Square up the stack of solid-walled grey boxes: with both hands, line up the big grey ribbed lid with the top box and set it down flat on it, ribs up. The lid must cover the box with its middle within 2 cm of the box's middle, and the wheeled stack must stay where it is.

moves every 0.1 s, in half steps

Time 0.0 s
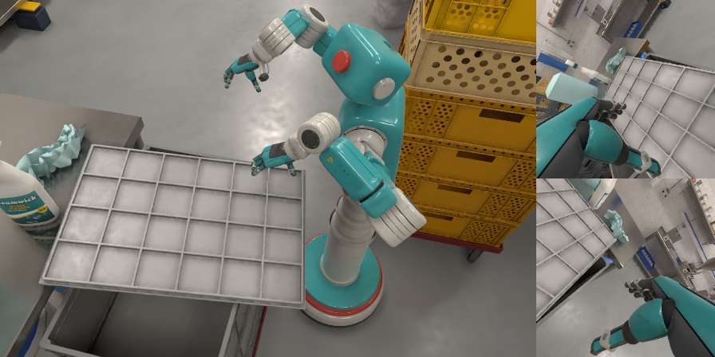C554 R484670444500600500403501523063t510492581i514569582m503570583r492570580l481569568e525655483 L503671382500600500597500477063t510508581i514431582m503430583r492430580l481431568e556660347

R503500502 L503498502
R503492502 L503492502
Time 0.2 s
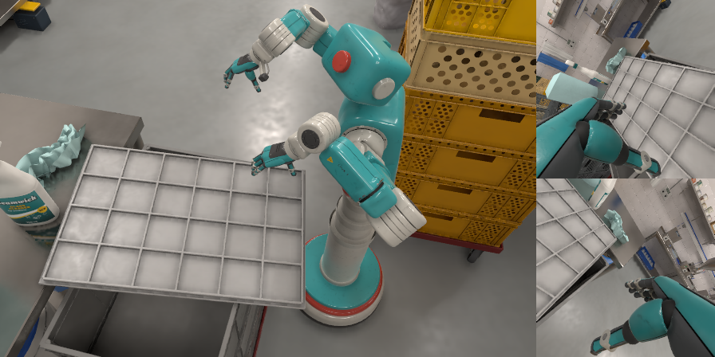C554 R484670444501600500403501523063t510492581i514569582m503570583r492570580l481569568e525655483 L503671382500600500597500477063t510508581i514431582m503430583r492430580l481431568e556660347

R503478502e504478498 L504478500e485490493
R504462500e507460497 L504462500e480478490
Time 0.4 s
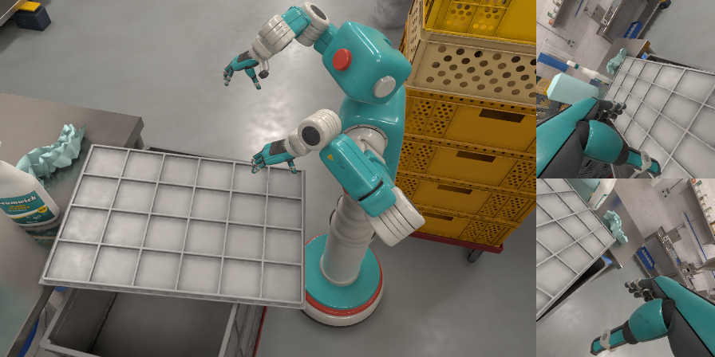C554 R484667444501600500403501523063t510492581i514569582m503570583r492570580l481569568e526654483 L503668382500600500597500477063t510508581i514431582m503430583r492430580l481431568e556660347

R504452500e507452497 L504452500e484464492
R503452502e505454496 L503452502e488460497
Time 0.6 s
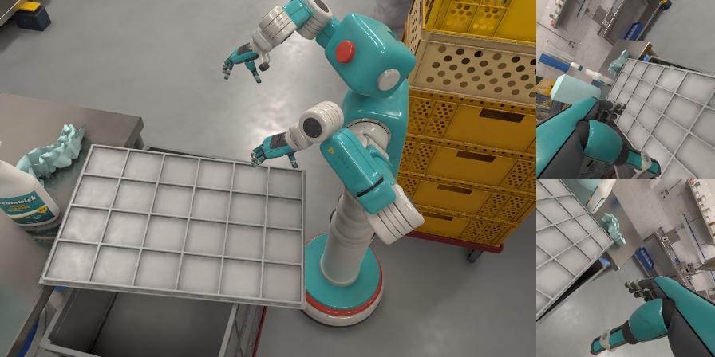C554 R484661443500600500403501523063t510492581i514569582m503570583r492570580l481569568e527648482 L503663382500600500597500477063t510508581i514431582m503430583r492430580l481431568e554656346

R502460504e504458498 L501460503e489464496
R501476503e500472500 L501476503e487476495
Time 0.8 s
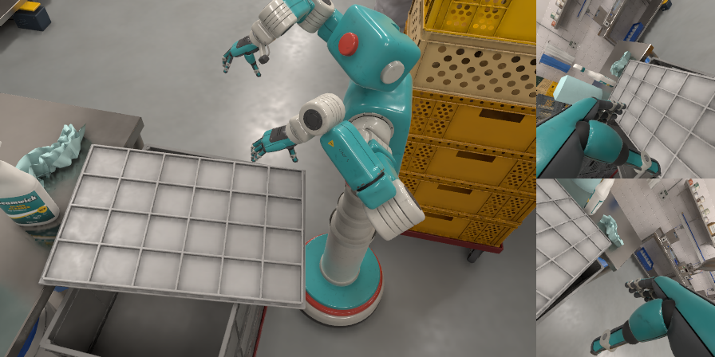C554 R484658444501600500403501523063t510492581i514569582m503570583r492570580l481569568e527643482 L503659382500600500597500477063t510508581i514431582m503430583r492430580l481431568e553652346

Le490492497
hold
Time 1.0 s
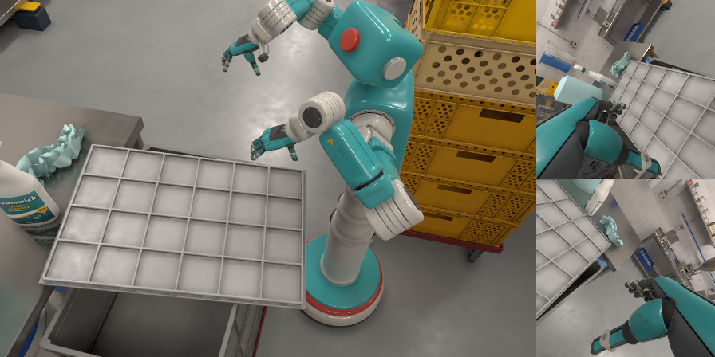C554 R484657444501600500403501523063t510492581i514569582m503570583r492570580l481569568e527642483 L503659382500600500597500477063t510508581i514431582m503430583r492430580l481431568e552651345

hold
hold
hold
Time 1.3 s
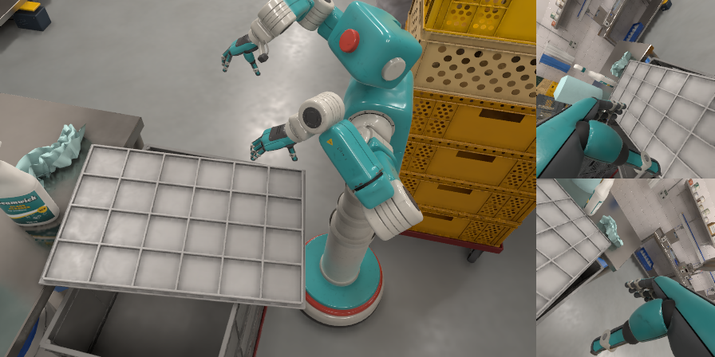C554 R484657444501600500403501523063t510492581i514569582m503570583r492570580l481569568e527642483 L503659382500600500597499477063t510508581i514431582m503430583r492430580l481431568e552651345

R492506505496500500500t500510501i500490501m500489500r500489500l500492504 L495502504509502496500t500490501i500510501m500511500r500511500l500508504
R478514505494498499500t500512501i500488501m500488500r500488500l500491504 L484508507520504491500t500488501i500512501m500512500r500512500l500509504
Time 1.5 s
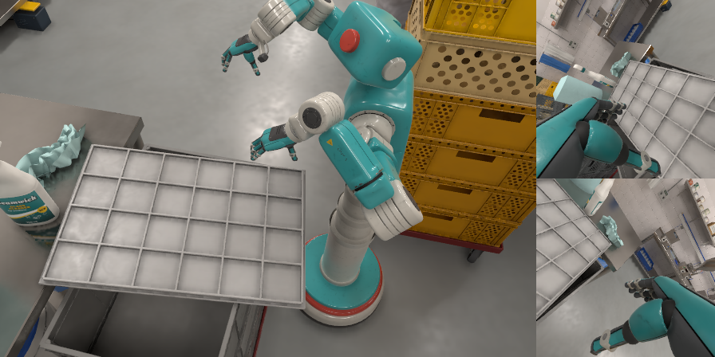C554 R483658444501600498403501523063t510494582i514567583m503568583r492568580l481567568e527642483 L502659382501600502597499477063t510506582i514433583m503432583r492432580l481433568e551651345

R465520507490498497500t500512500i500489500m500488500r500489500l500490504 L476514509527504486500t500488500i500511500m500512500r500512500l500510504
R460522509489498496500t500508500i500498500m500501500r500497500l500497501 L474516508532502482500t500492500i500502500m500499500r500504500l501503501
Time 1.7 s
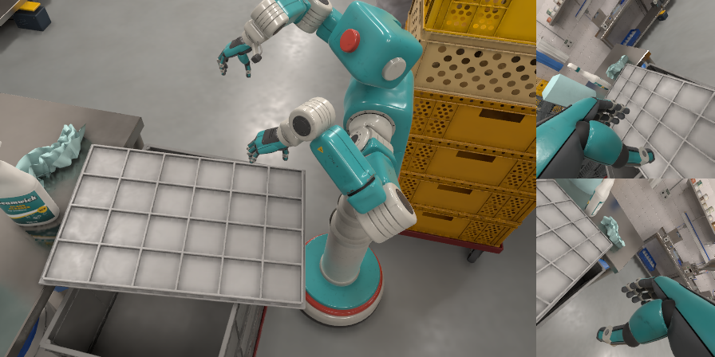C554 R481659444501600497403502522048t510502583i514559583m503560583r492560580l481561571e526644483 L500660383505599509597497475048t510498583i514441583m503440583r492440580l481439571e549653345

R457526509486498496500t500502500i500498500m500498500r500498500l500498501 L475518506537500478500t500498500i500502500m500502500r500502500l500502501
R457530509484498495500i500499500m500498500 L475518503540496475500i500501500r500501500
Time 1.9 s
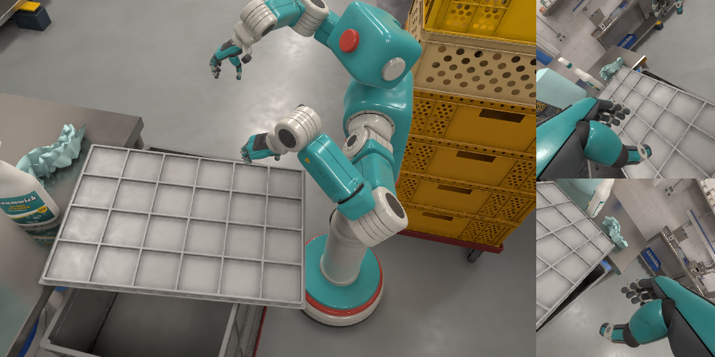C554 R476662445504600492402505521043t510506582i514558583m503559583r492558580l481559572e524647482 L497662384513597521596493474043t510494582i514442583m503441583r492442580l482441572e546656344

R453536509481498493500 L473522498545492471500
R450540510477498491500r500499500 L474526493549490469500
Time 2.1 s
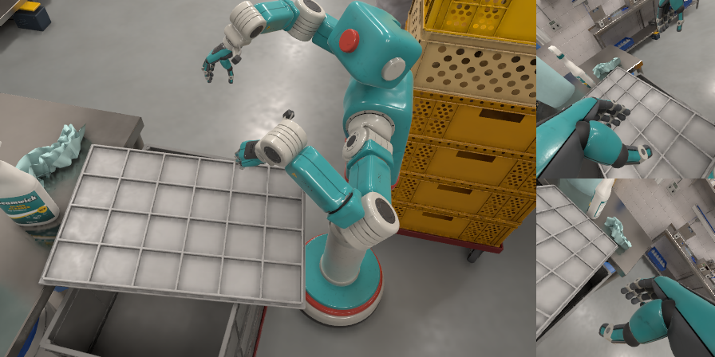C554 R469667445507598484402510520041t510505582i514556583m503557583r492557580l481558572e522650481 L494665385523589540596486475041t510495582i514444583m503443583r492443580l481442572e542659344

R452544511473500491500 L475530487550486467500m500501500
R454550510468500488500 L476532481549482464500
